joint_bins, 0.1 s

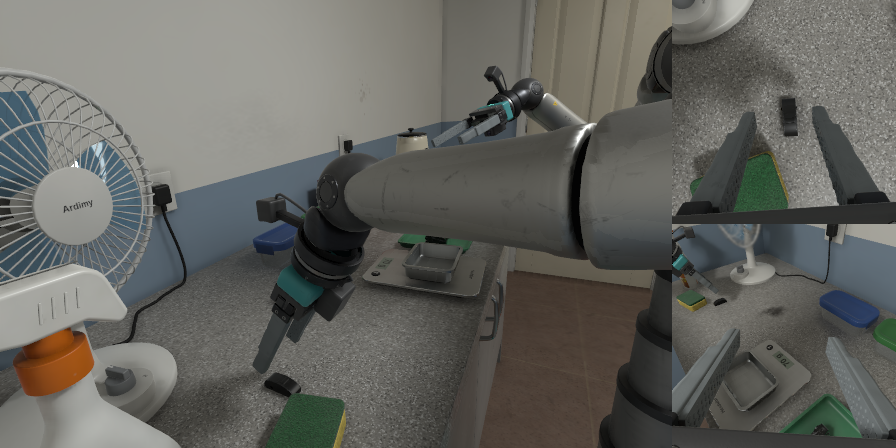R joints 3 47 13 133 -92 63 -13, 390 -142 259, 57 75 -35, 76 -64 -12, 80. L joints 38 75 -49 100 -116 54 25, 468 382 72, 51 -1 -86, -2 -100 0, 52. Torso joints 342. Camera 208 665 341, 49 -82 -30, -87 -49 -7

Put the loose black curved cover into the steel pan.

128 128 128 128 128 128 128 255 126 124 126 122 128 124 122 165 128
